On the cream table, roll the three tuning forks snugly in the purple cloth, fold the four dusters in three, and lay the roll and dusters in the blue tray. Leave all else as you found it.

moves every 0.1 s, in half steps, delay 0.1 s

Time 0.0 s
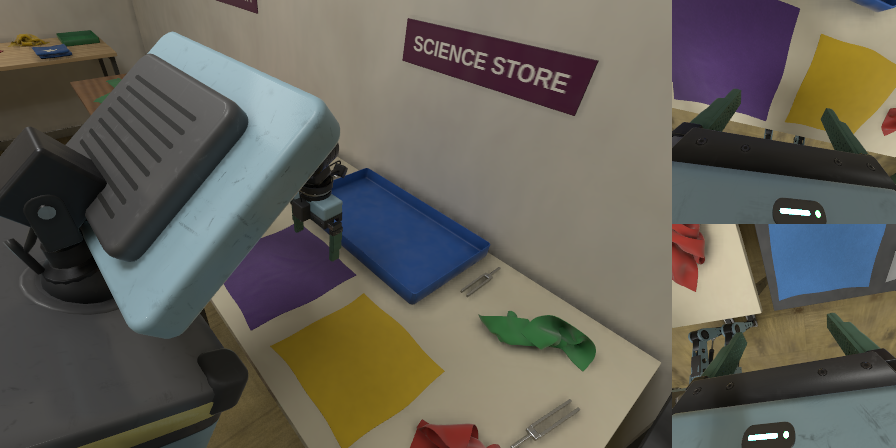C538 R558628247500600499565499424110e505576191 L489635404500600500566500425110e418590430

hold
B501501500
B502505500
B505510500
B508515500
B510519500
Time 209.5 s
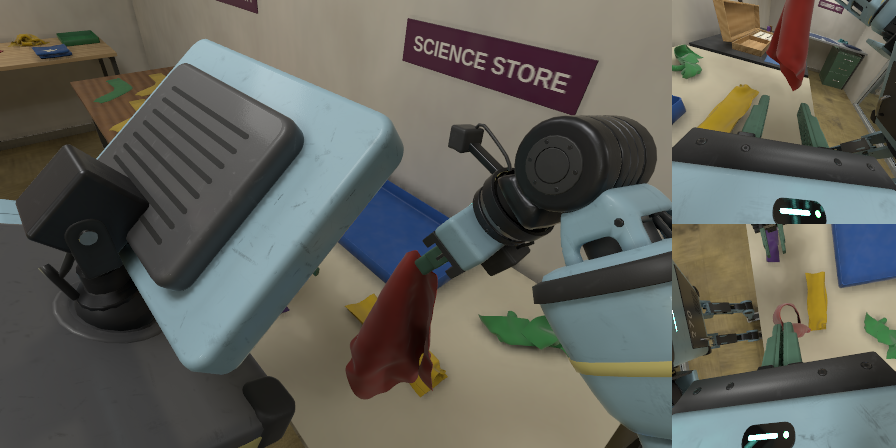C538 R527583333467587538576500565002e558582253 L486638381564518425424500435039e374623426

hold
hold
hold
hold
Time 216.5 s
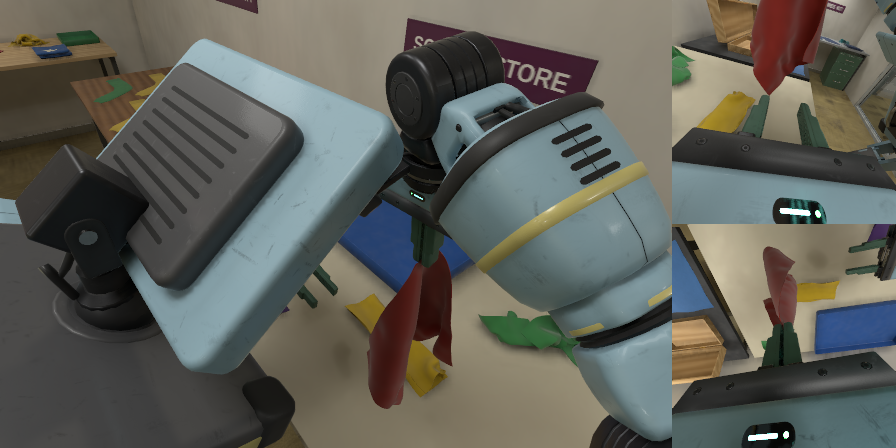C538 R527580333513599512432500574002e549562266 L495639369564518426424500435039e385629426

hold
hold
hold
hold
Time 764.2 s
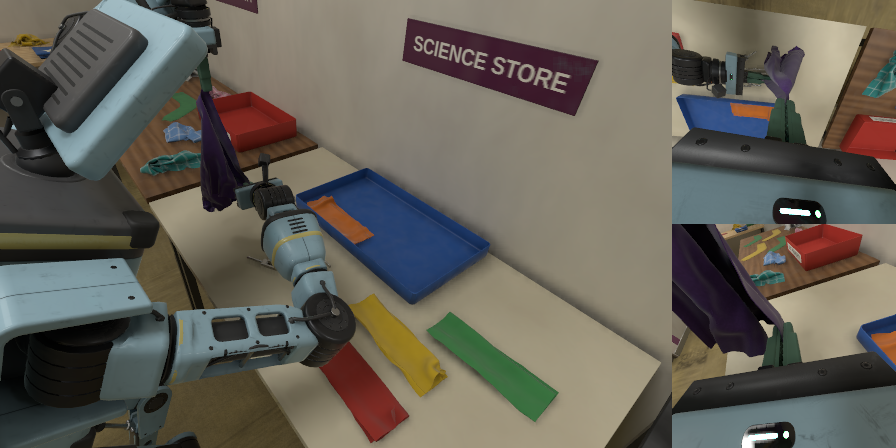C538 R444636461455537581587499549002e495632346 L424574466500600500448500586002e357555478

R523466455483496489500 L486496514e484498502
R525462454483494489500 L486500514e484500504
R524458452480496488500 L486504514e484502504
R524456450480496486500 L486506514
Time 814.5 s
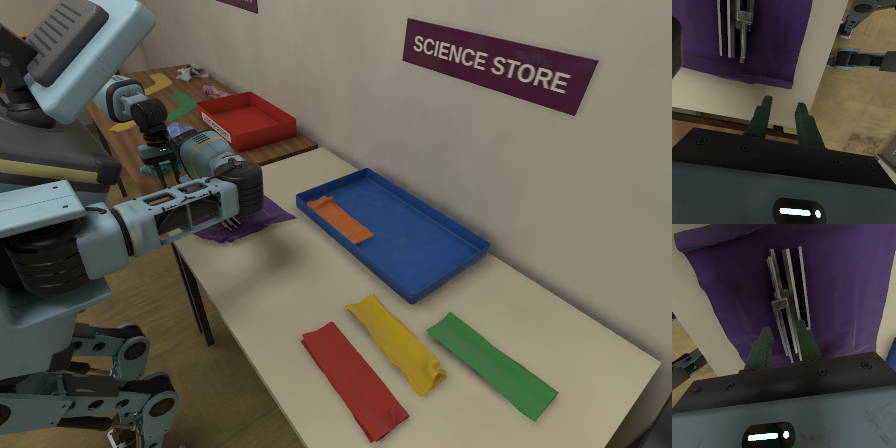C538 R409668482511599510575486565032e450608416 L375660497509599489421500439032e300591532

R509482456495500510500 L501514491503498503500
R516490436494500513500 L502514489506496504500
R521494426495500515500 L501514487507494506500
R520496428494500513500e548502436 L501516487507494506500
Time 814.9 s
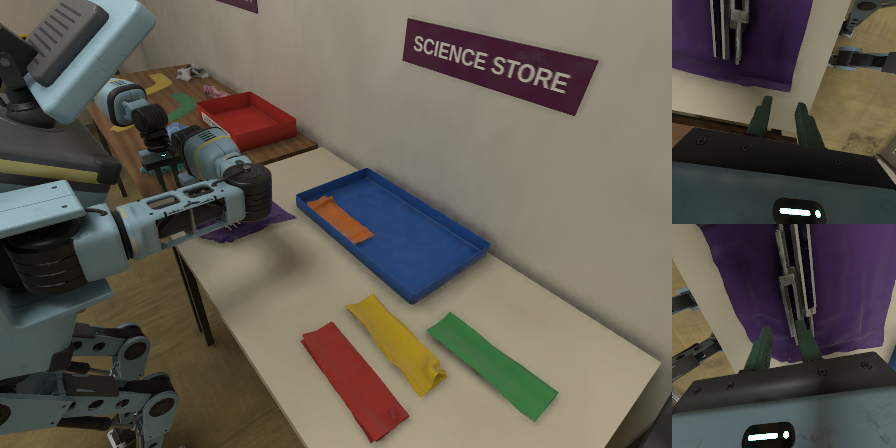C538 R412664471503600506576493565032e459609406 L375663495506599492422500437032e305591533

R516500436494500511500 L500518489507494506500
R510508447493500505500 L498522490508496505500
R505520457493500498500 L496524491507500506500
R502526467494500496500 L496522491506500504500
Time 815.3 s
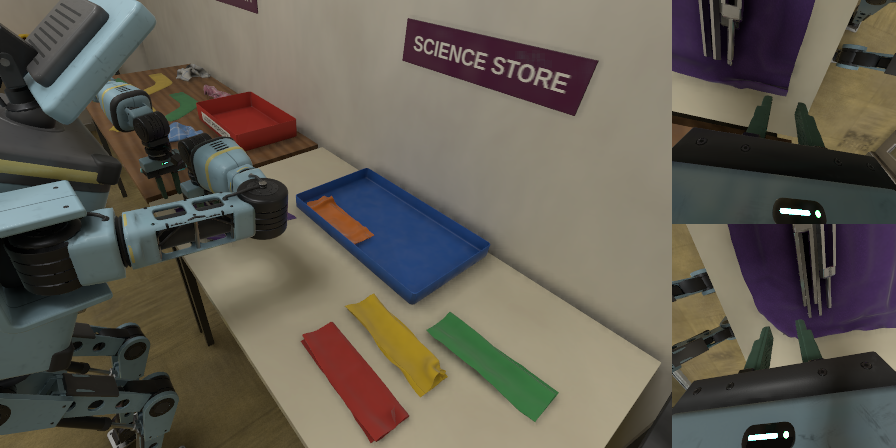C538 R415665458498600503576500565032e465610397 L375667492502600498424500435032e312592533

R500526477494500496500 L495520493503500503500
R499516487
hold
hold
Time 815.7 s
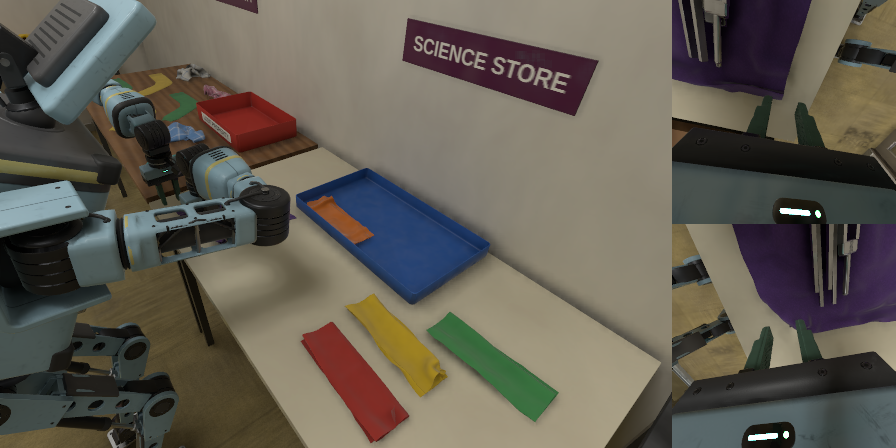C538 R415669454500600499576500565032e465611396 L374670491500600500424500435032e313593533

hold
R496512501 L500510500501500502500
R493522503499498503500 L498522501499500503500
R491530504 L496530500499500503500e507506502
R491532504499500503500e493516505 L496530500499500503500e510508503
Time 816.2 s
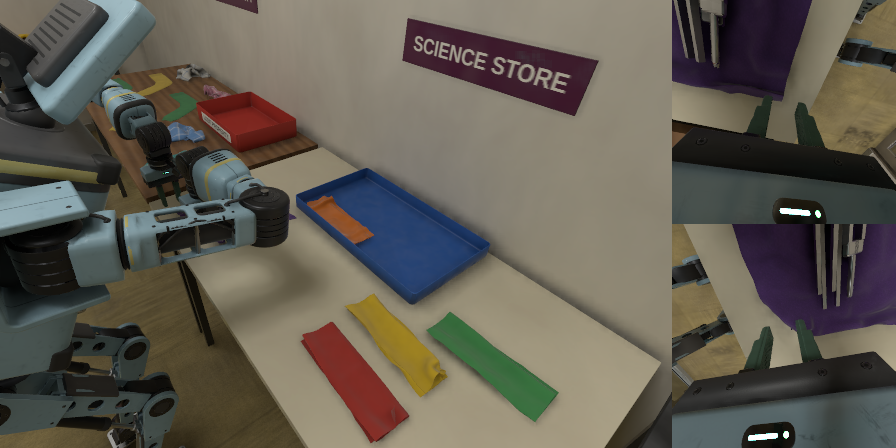C538 R414672454499600499575501566032e464614397 L374673491499600499424499435032e315594533

R493530503499500503500 L497526499499500503500
R495522504499500503500 L498520501499500503500
R496518500 L496516500
L500504500
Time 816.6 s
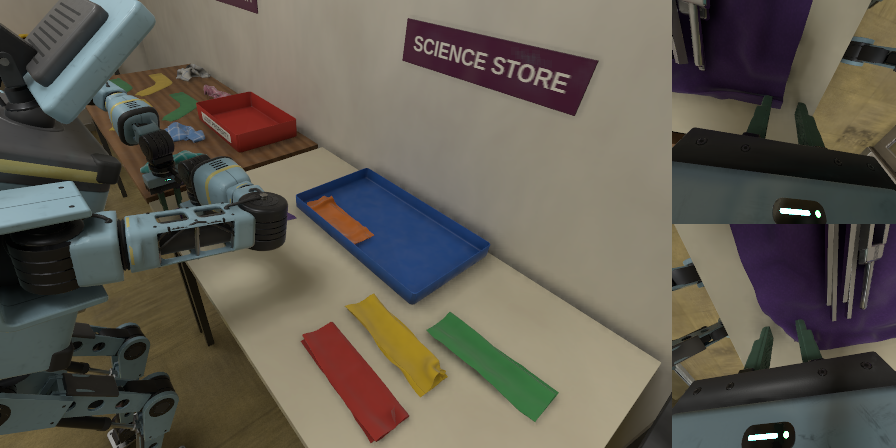C538 R412679455497600498575504566032e463617398 L373678491497600499424497435032e316596533

hold
hold
hold
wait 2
R500504500 L500502500
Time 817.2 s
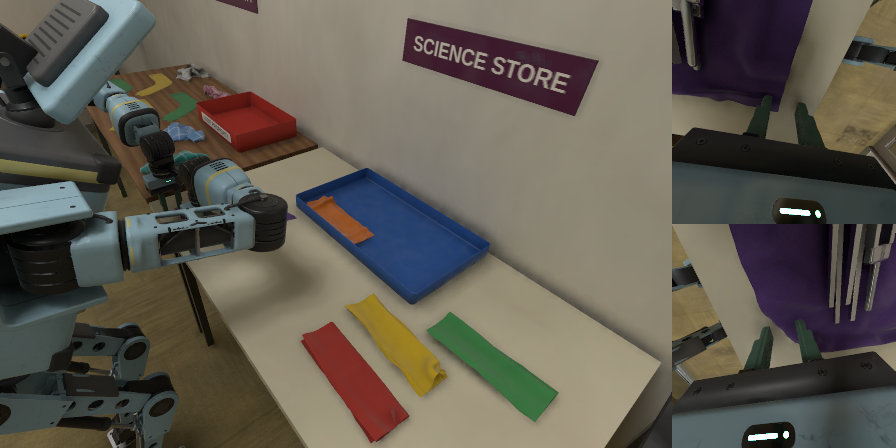C538 R412679455497600498575504566032e463617398 L373678491497600499424497435032e316596533

R500506500 L500506500
R500508500 L500506500
R500506500 L500506500
R499508498 L500506500
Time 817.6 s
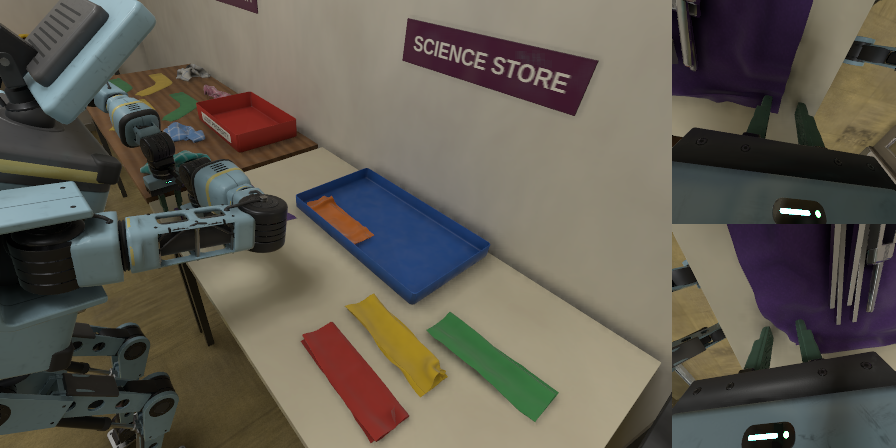C538 R412679455497600498575503566032e463617398 L373679491497600499424497435032e316597533

hold
L500506500
R500508500498500501495 L500506500498500501495
hold
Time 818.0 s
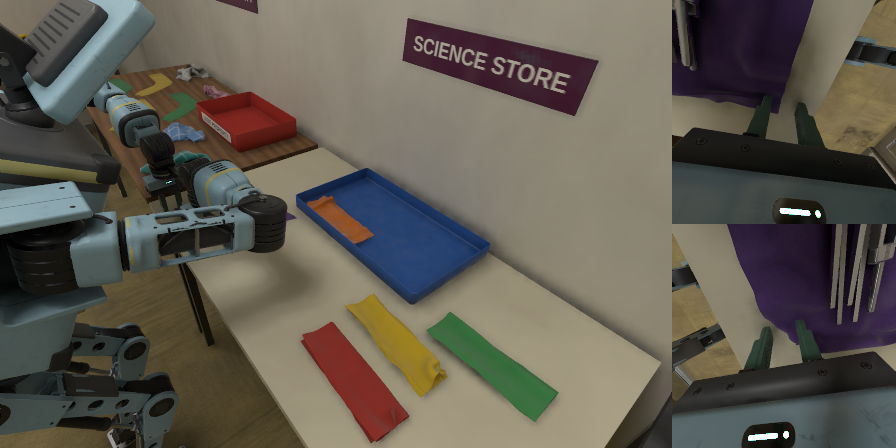C538 R412680455498600498575503566027e463617398 L374679491498600499424497435027e316597533

R500506500501500502495 L501506502498500501495
R500506500501500502500
R502506499499500503495 L501506504499500503496
R503508501498500501500 L503504503
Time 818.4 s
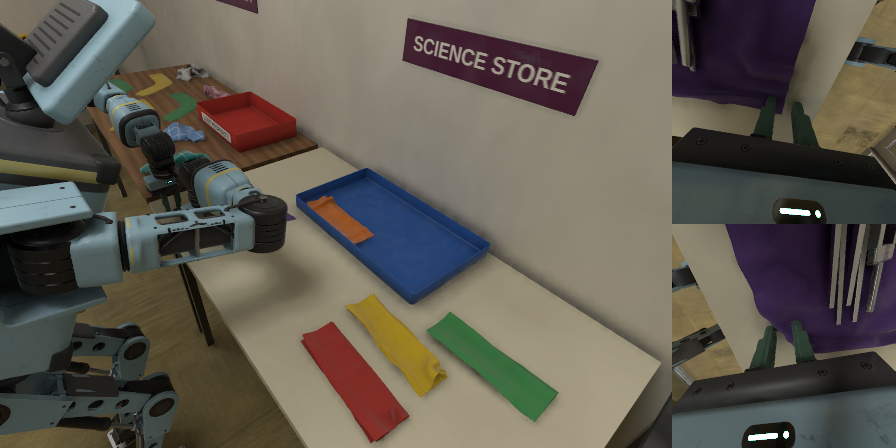C538 R412680455497600498575503566018e463617398 L374679491497600499424497435018e316597533

R503508501500500500496 L503506503500500500496
hold
R500506500498500501496 L501504502498500501496
R503506501
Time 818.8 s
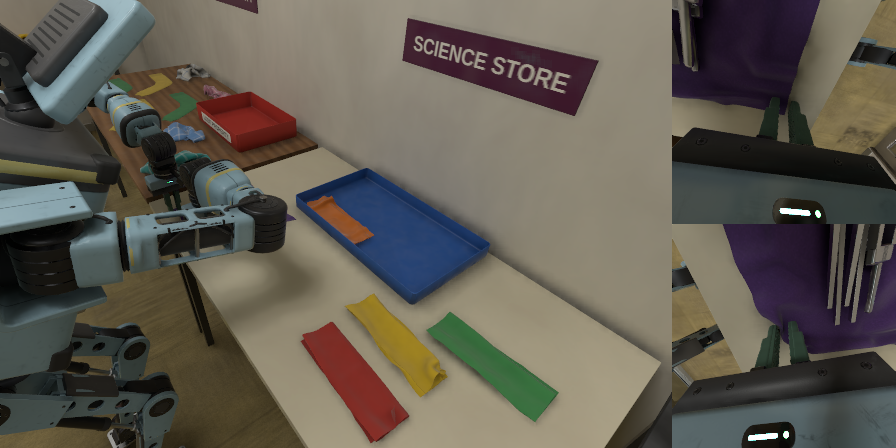C538 R413680455498600498575503566010e463617398 L375679492497600498424497435009e316597533

R503508501500500500497 L501506504498500501497
L503506503500500500500
R502506499501500502497 L503506503501500502497
R503506501 L503506503
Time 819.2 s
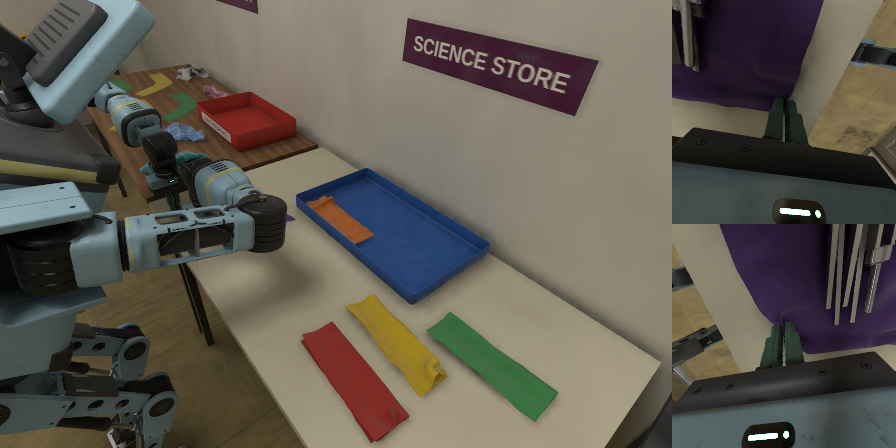C538 R413680456497600499575503566002e463617398 L375680492497600498424497435000e317597533

hold
R501508502 L501504502
hold
R502508499498500501504
L500506500
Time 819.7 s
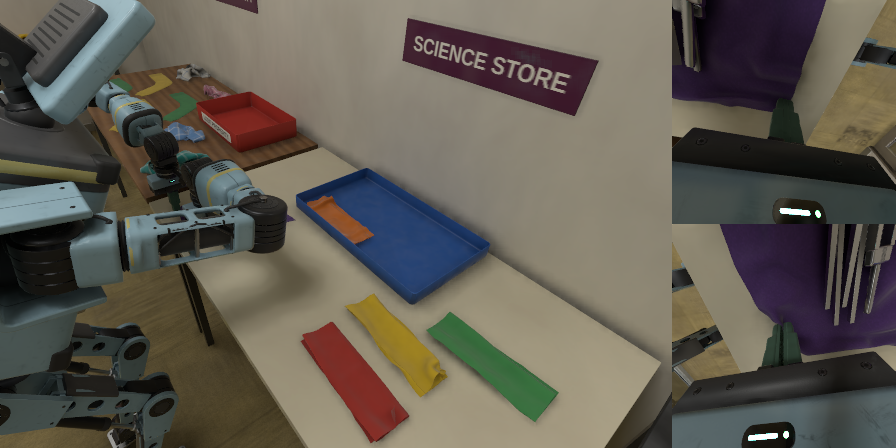C538 R413680456497600498575503566002e463617398 L375680493497600499424497435000e317597533

R500508500500500500500
hold
hold
hold
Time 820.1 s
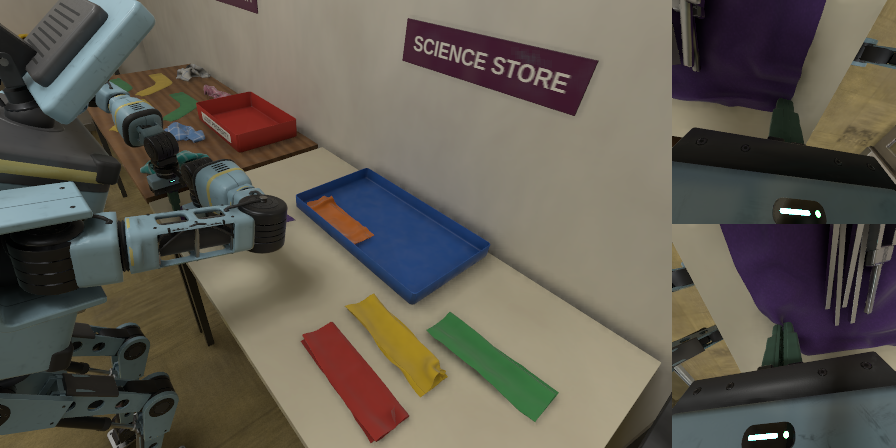C538 R413680456497600498575503566002e463617398 L375680493497600499424497435000e317597533

hold
L498496501499500498509
L496488500500500496515
L497484499
L497486497502500495510
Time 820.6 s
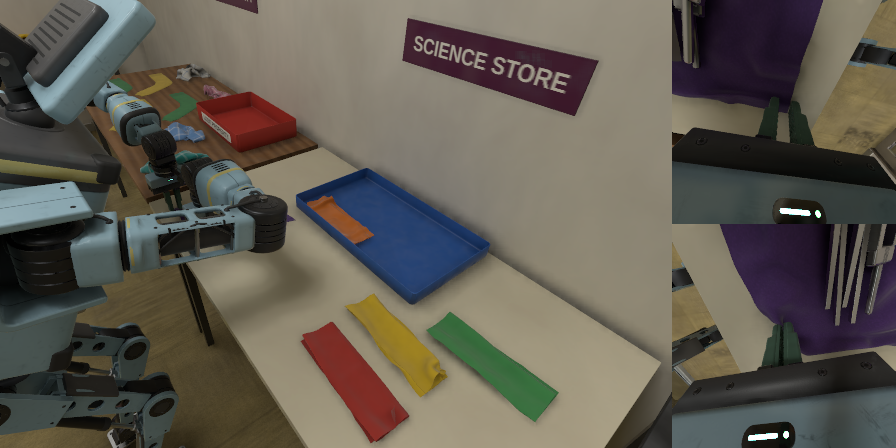C538 R413680456497600498575503566002e463617398 L375677492499600499424498435015e315596533

L497494497502500495500
L497500497505500496509
L497504497503500497500
L497504499503500497500
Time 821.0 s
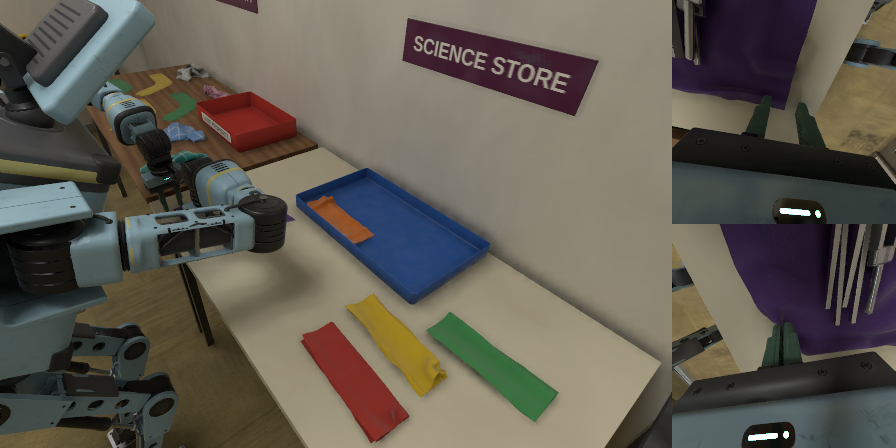C538 R413680456497600498575503566002e463617398 L374677492502600502424503435034e314596533

hold
hold
hold
L501502504
L504504509500500500497
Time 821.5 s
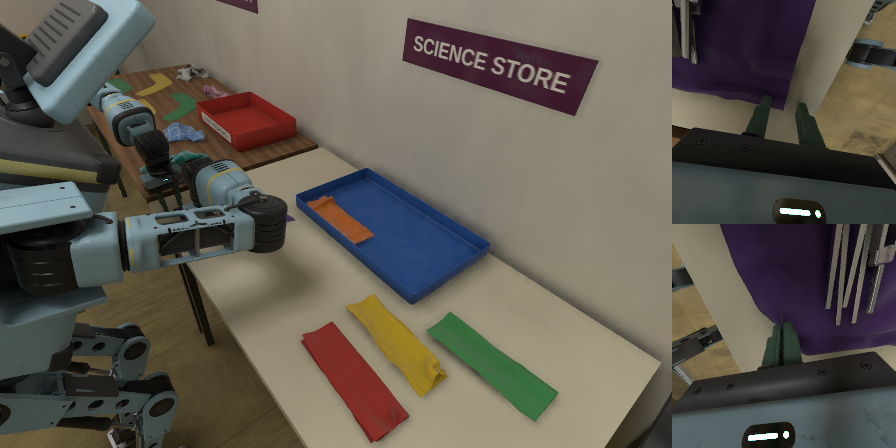C538 R413680456497600498575503566002e463617398 L374677492503600502424504435034e314596533

L507506512
L508506514498500501496
L507506512
L506506510
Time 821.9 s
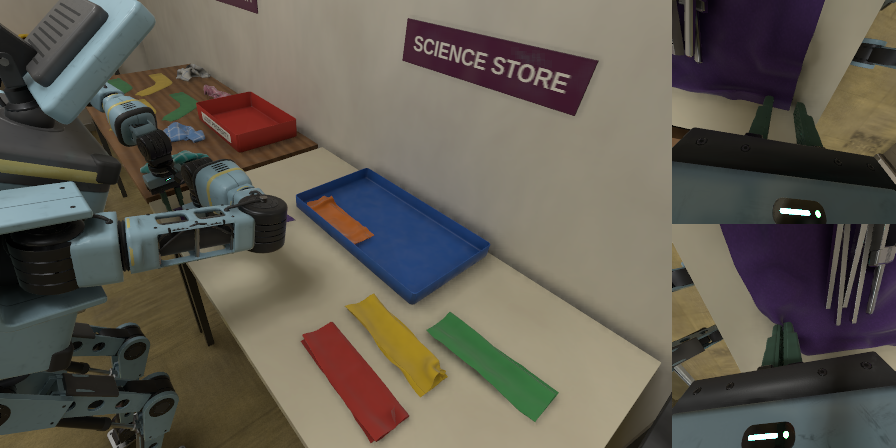C538 R413680456497600498575503566002e463617398 L375678494503600502424503435029e313597533

hold
L501500502501500502500
hold
L501500502
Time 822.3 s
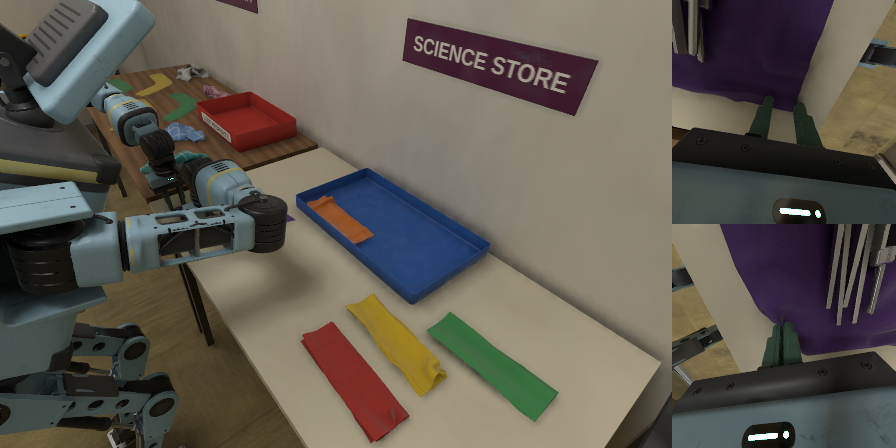C538 R413680456497600498575503566002e463617398 L375679495502600502424503435029e314597533

hold
hold
L500504500
L500506500
L500506500
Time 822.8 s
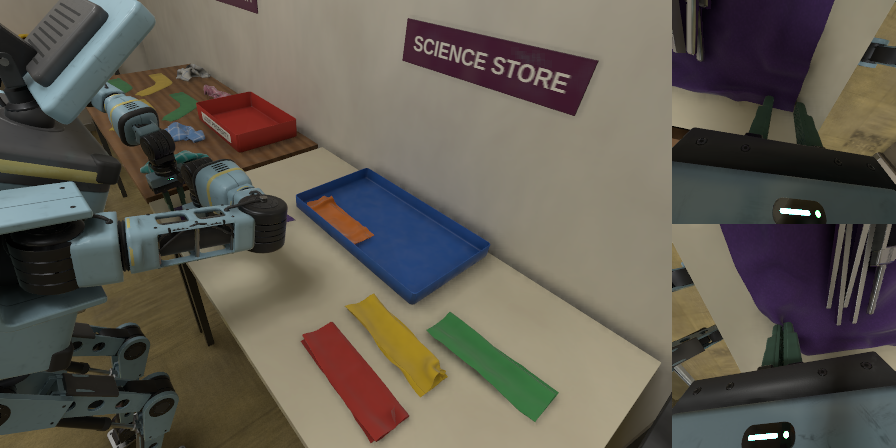C538 R413680456497600498575503566002e463617398 L375679495502600502424503435029e314597533

L500506500
L500506500
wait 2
L501506502500500500496
L503506501
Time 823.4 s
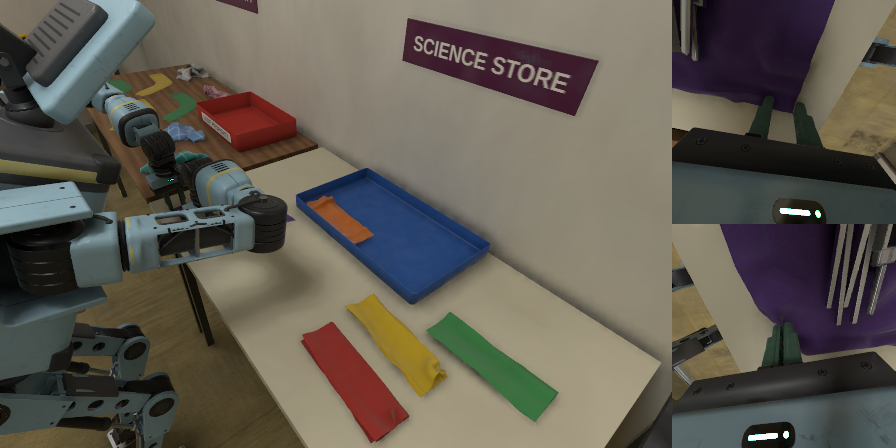C538 R413680456497600498575503566002e463617398 L375680495502600502424503435029e314598533

L503506503499500498495
L503506503
L503506503500500500496
L504506505
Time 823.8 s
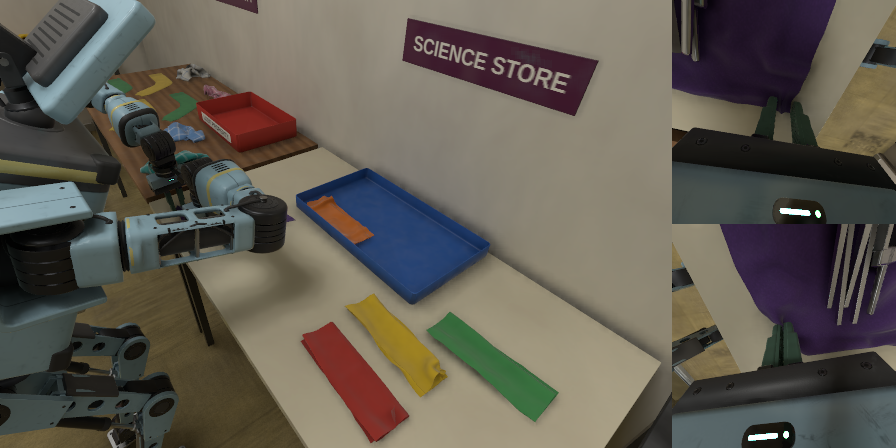C538 R413680456497600498575503566002e463617398 L376680495502600502424503435016e314598533

L504504505500500500496
hold
L503506503500500500497
L504506505
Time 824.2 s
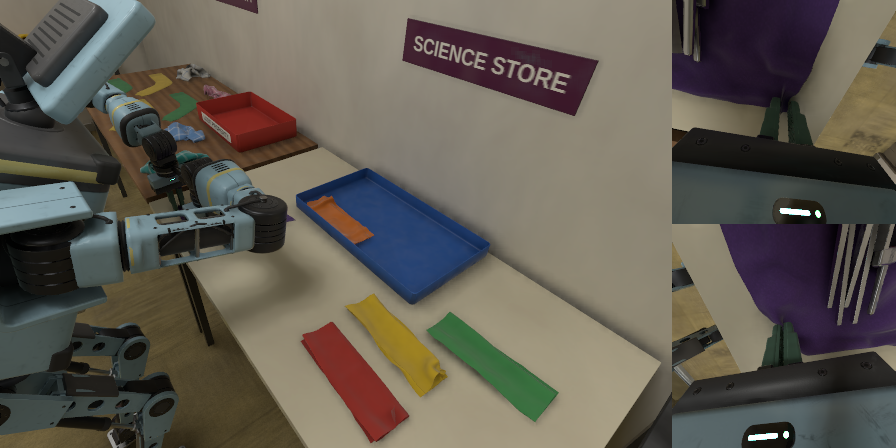C538 R413680456497600498575503566002e463617398 L376680496502600502424503435009e314598533

L504506505500500500497
hold
L503506503
L504504505
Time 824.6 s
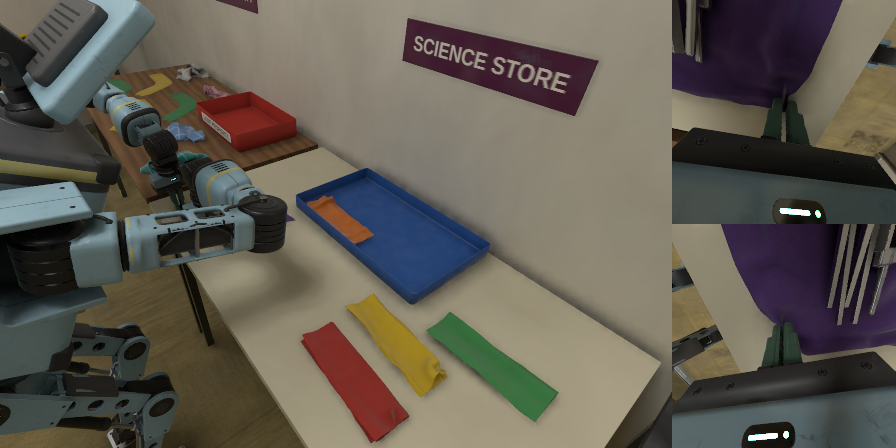C538 R413680456497600498575503566002e463617398 L377680496502600502424503435007e315598533

L504506505500500500497
hold
hold
hold
L501504502
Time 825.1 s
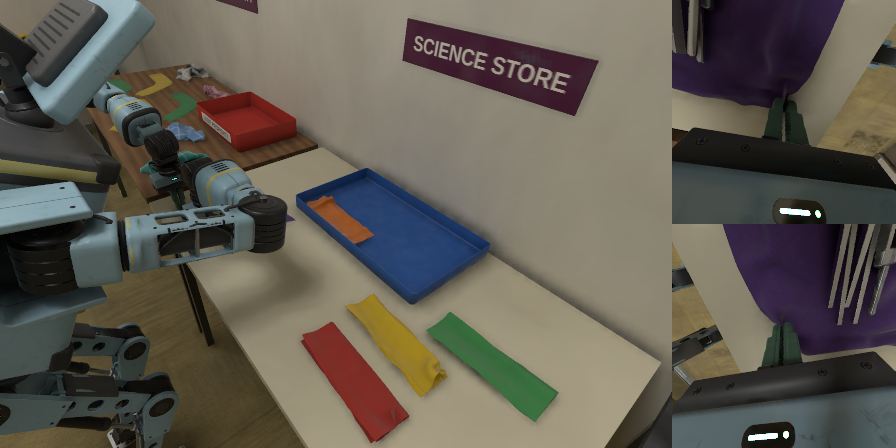C538 R413680456497600498575503566002e463617398 L377680497502600502424502435006e315598533

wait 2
R503500501 L501498502498500501500
R504490500 L501490504497500503500
R505480502 L504480505497498503500
R505474502 L506474504496498506500
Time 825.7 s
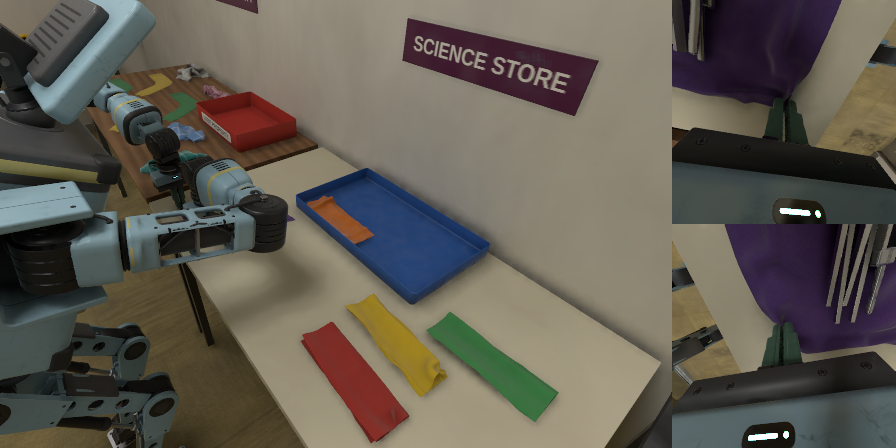C538 R414678456497600498575504566002e463616397 L378677497500600500424500435005e314597533

R508472503496500501500 L507474506493500509500
R513472506493500505500 L510474509491500510500
R516474509491500510500 L514474514491500510500
R519476510490500512500 L515474516490500512500
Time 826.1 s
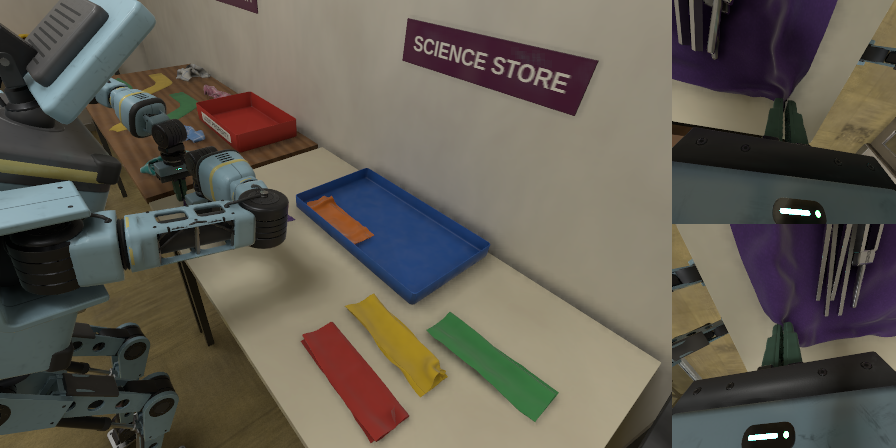C538 R416672457493600494575509565002e464614398 L380672499493600494425491435005e316594533

R521478516490500512500 L520478518490500512500
R522482519489500511500 L524484519490500512500
R523488521487500511500 L523490521490500512500
R526492522490500512500 L526492522490500512500
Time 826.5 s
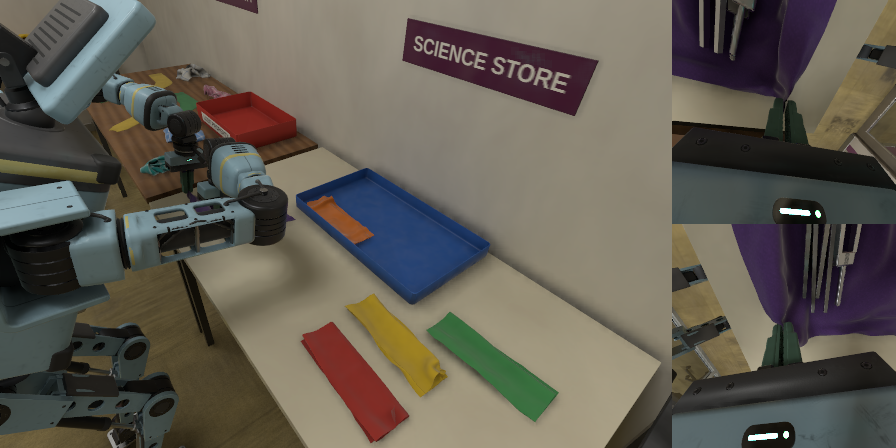C538 R421668461484598486574522564002e463613400 L384668503484598486426478436005e322594532

R525496520490500512500 L526496522490500512500e538500494
R522500519489500511500e487500518 L522500519492500512500e536500493
R520504518489500511500e484500521 L520504518492500512500e534508493
R520506518492500512500e484502519 L520506518489500511500e536510495
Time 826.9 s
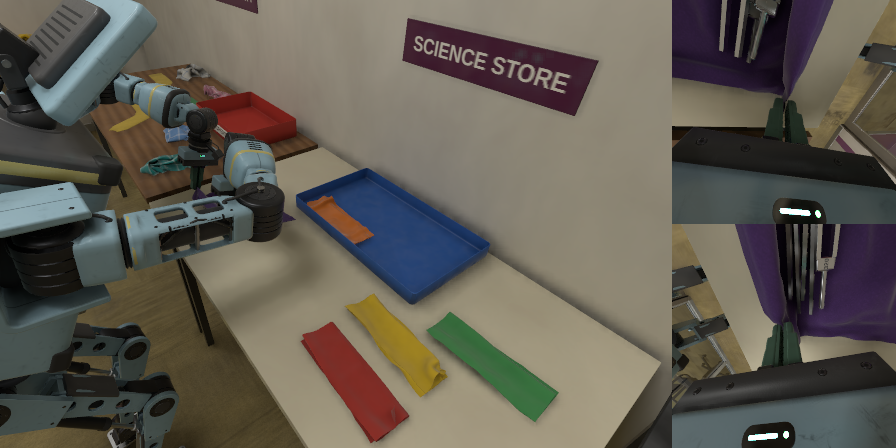C538 R426667465475594478571533562002e460613403 L389667508475594478429467438005e330594531

R516514513491500510500 L516512513491500510500
R512508510494500507500 L512506510494500507500
R504506505495500504500 L506506504497500503497
hold
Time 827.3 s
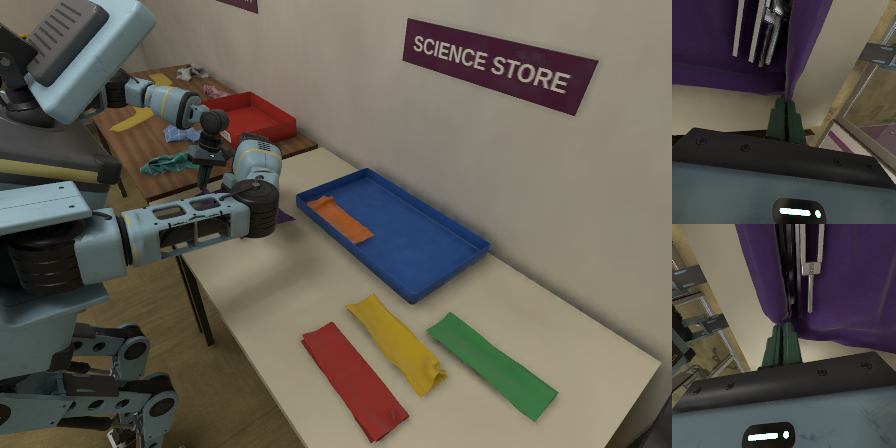C538 R428669467469591473569541560002e458615407 L392669510470591473431460440002e335597530

R500500500500500500500
L500500500500500500504
hold
hold
hold
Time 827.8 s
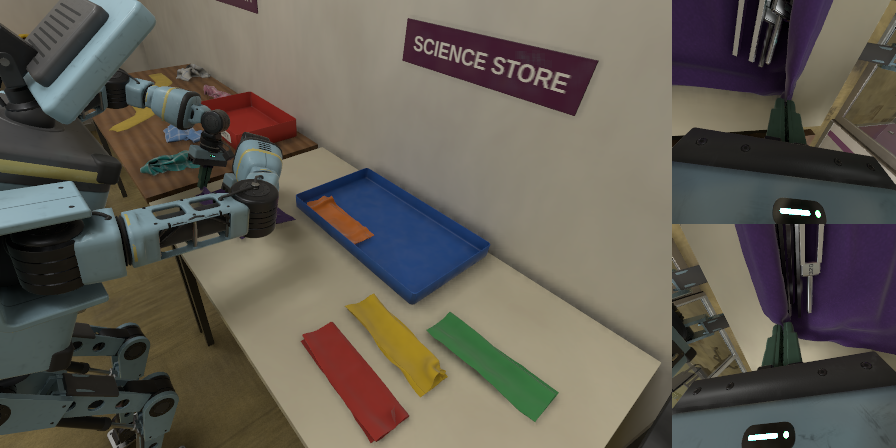C538 R428669467469591473569541560002e458615407 L392669510470592473431460440002e335597530

hold
hold
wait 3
R503502503499500503500 L504504505499500503500
R509506507 L509506507500500504500
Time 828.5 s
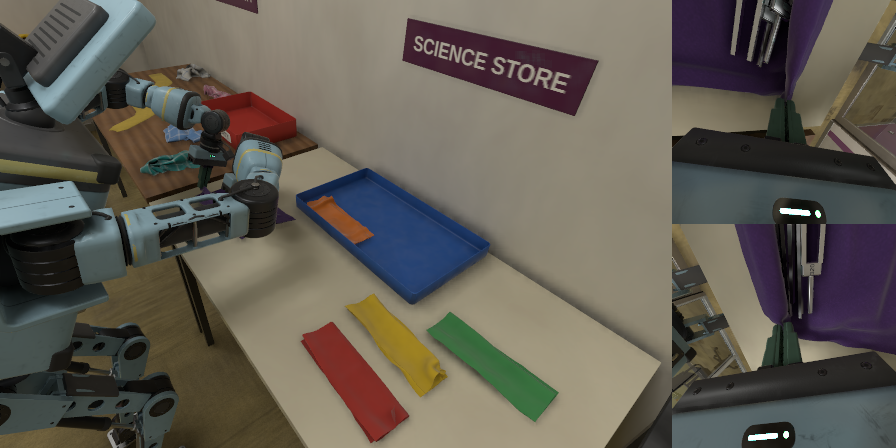C538 R429669467469591473569541560002e457615407 L392669510469591473431459440002e335597530

R511510511497502503500 L512510508500500504500
R511512511 L510512509499500503500
R510512509498500501500 L510512509497500503500
R509512507498500501500 L510512509
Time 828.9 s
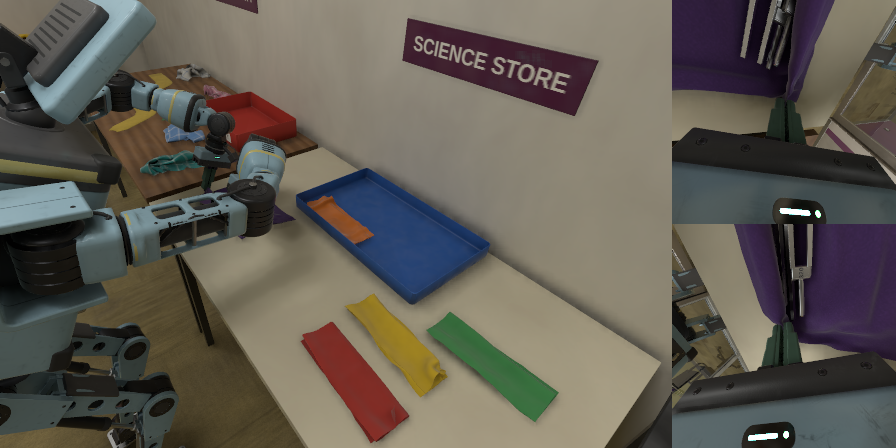C538 R431671470467590471568544559002e455616409 L394671512467590472432456441002e339599528

R507514506499500503500 L509514507499500503500
R507514506 L507514506
R507512506 L506512504
R506510504498500501500 L504510505498500501500
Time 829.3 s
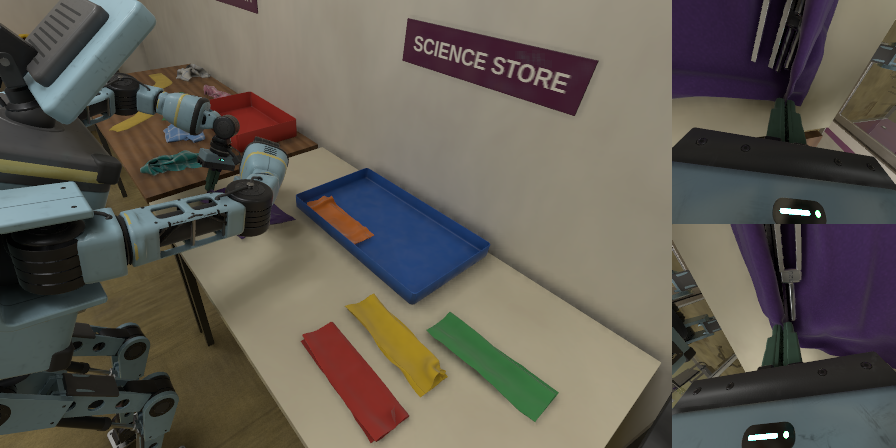C538 R433674471466589471568545558002e453617411 L396674513466589471433455441002e342601527

hold
R500502500
L500500500
R500500500
hold
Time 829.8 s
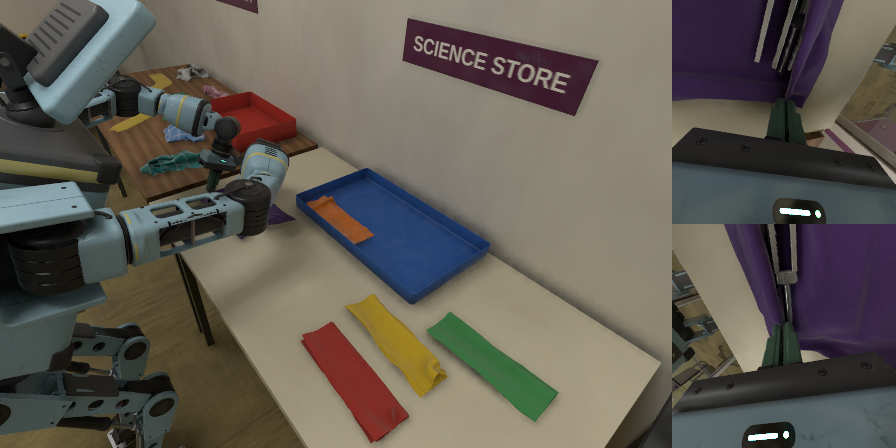C538 R433675471466589470568545558002e453618411 L396675514465589470433454442002e342602527

hold
hold
R500500500500500500510
R503502501500500500508
R503502503
